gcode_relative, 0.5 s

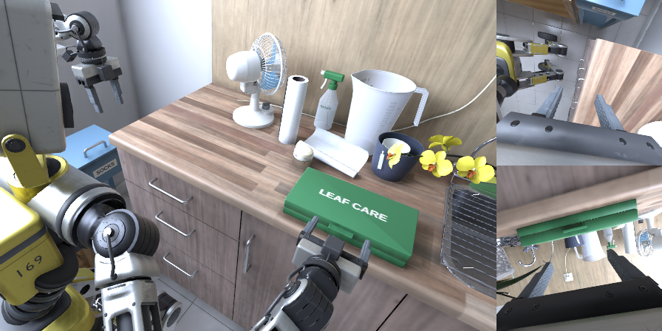R 303 -556 102, 98 -1 -21, 1 100 0, 100. L 328 159 162, 0 -13 -99, 100 0 0, 60. Base. Camera -138 -557 573, 69 36 -62, 51 -86 7

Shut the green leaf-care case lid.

M2
